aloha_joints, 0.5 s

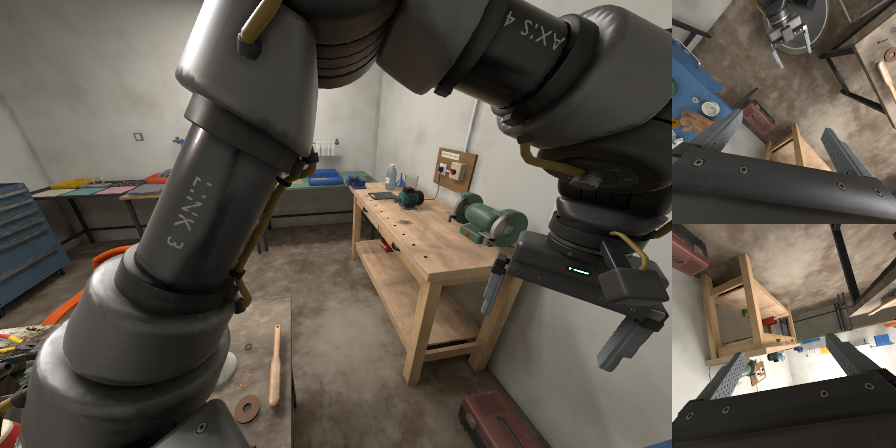R joints -24 0 -32 131 -5 -49 -13, 345 19 870, 67 57 -47, -65 76 0, 110. L joints 153 -7 -133 95 -29 58 -160, 458 2 1240, 0 0 -100, 0 100 0, 110. Torso joints 763. Base. Head 42 25. Camera 119 62 1492, 67 60 -42, 67 -74 0
[2.675, -0.116, -2.330, 1.666, -0.501, 1.010, -2.789, 1.00, -0.425, -0.008, -0.560, 2.278, -0.087, -0.862, -0.219, 1.00, 0.763, 0.000, 0.000, 0.000, 0.731, 0.438]

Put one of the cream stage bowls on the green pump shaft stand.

[2.675, -0.117, -2.329, 1.666, -0.501, 1.009, -2.787, 1.00, -0.426, -0.009, -0.560, 2.279, -0.086, -0.861, -0.221, 1.00, 0.763, 0.000, 0.000, -0.265, 0.730, 0.438]
